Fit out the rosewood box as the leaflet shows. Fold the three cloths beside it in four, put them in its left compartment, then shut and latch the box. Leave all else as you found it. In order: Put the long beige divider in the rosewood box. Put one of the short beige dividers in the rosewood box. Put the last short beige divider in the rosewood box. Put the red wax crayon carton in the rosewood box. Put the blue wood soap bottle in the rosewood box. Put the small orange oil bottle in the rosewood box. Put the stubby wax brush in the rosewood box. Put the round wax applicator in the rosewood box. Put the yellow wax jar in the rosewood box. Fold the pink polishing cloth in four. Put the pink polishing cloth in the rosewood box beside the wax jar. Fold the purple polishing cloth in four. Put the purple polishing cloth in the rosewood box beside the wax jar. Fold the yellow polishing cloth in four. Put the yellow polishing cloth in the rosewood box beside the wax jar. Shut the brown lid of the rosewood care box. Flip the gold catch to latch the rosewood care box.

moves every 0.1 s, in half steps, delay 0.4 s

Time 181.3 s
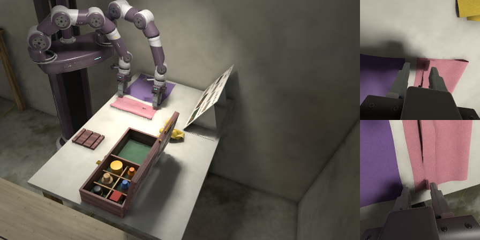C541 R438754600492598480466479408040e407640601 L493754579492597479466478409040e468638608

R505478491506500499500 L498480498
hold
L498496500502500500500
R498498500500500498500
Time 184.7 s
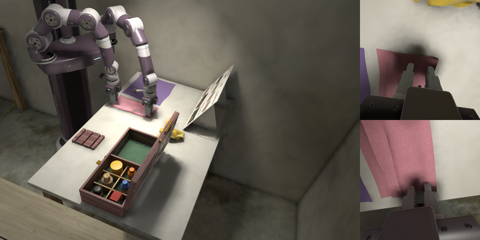C541 R430757580501600501465501406019e406634580 L484756560500600501465501406026e457641588

R510508511 L494508517502500500500
R507510507 L496510513
R503510506 L495510507
R501508504 L497508505
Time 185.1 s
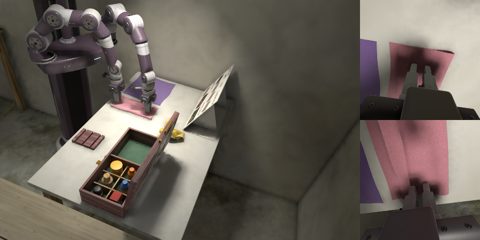C541 R434758585501600503465504406014e407635582 L482756567501600503465503406014e457639590

R498506502 L496506503
R498506500 L498506500
R498506500 L498506500
hold
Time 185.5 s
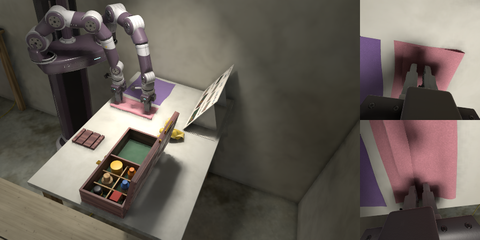C541 R436760587501600504465504406014e408638583 L481759570501600504465504406014e458640591

R498500500 L498500500
hold
hold
hold
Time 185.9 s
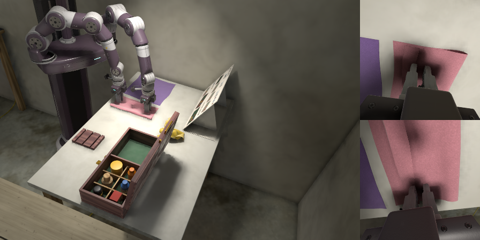C541 R436762587501600504465504406014e408640583 L481760570501600504465504406014e458642591

R498502500 L498500500
L498502500
R498504500 L498504500
R498506500
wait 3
R498504500
